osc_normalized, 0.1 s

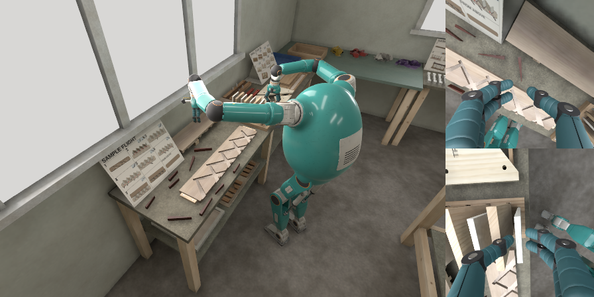R 422 -80 185, 1 0 -100, -91 -42 0, 18, tips 0 -18 146, 12 17 146, -12 17 146. L 466 474 251, -1 1 -100, 80 -60 -1, 22, tips 0 20 145, 12 -19 146, -12 -19 146. Base. Camera -619 1034 1064, 63 -42 -65, -57 -82 -1

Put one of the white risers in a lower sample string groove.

[0.000, 0.000, -0.003, 0.000, 0.000, 0.000, 0.71, 0.000, 0.000, 0.000, 0.000, 0.000, 0.000, 0.000, 0.000, 0.000, 0.000, 0.000, 0.000, 0.000, 0.000, 0.000, 0.64, 0.000, 0.000, 0.000, 0.000, 0.000, 0.000, 0.000, 0.000, 0.000, 0.000, 0.000, 0.000]
